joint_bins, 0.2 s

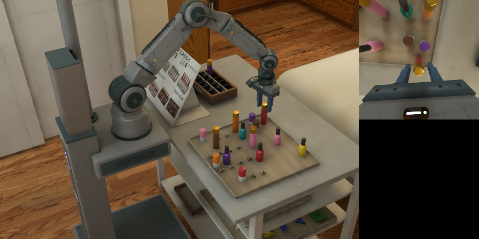R joints -6 45 -23 91 23 48 -37, 632 -95 94, -1 0 -100, -18 98 0, 46. Torso joints 487. Camera -311 -1345 1161, 33 74 -59, 90 -44 -5

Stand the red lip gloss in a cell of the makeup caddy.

129 130 129 127 128 127 128 106 128
